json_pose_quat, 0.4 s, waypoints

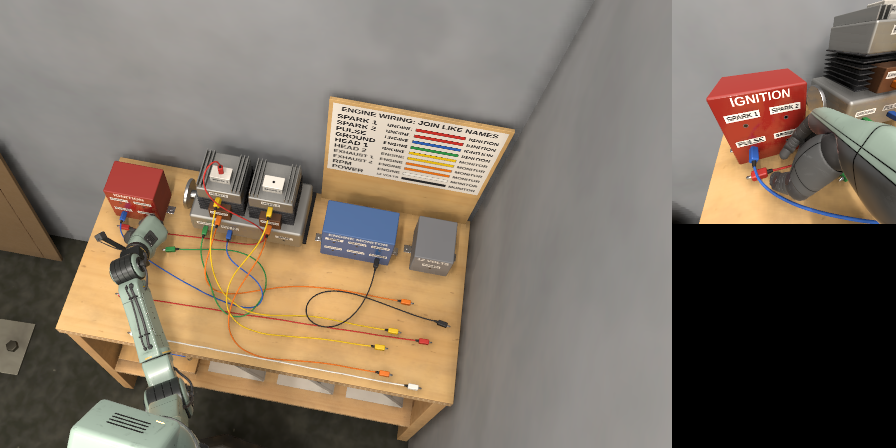R 662 437 33, 23 57 -79, 92 -40 -3, 13, tips 20 34 149, 20 79 150, 8 52 89, -14 48 80. Base. Camera 36 -247 1746, 43 8 -90, 30 -95 6
{"arm": {"position": [0.662, 0.437, 0.033], "rotation": [0.189, -0.793, -0.514, -0.267], "gripper": 0.013, "thumb": [0.020, 0.034, 0.149], "index": [0.020, 0.079, 0.150], "middle": [0.008, 0.052, 0.089], "ring": [-0.014, 0.048, 0.080]}, "base": [0.000, 0.000, 0.000]}

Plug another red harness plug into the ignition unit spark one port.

{"arm": {"position": [0.662, 0.464, 0.018], "rotation": [0.186, -0.800, -0.503, -0.270], "thumb": [0.020, 0.033, 0.149], "middle": [0.008, 0.053, 0.089]}}
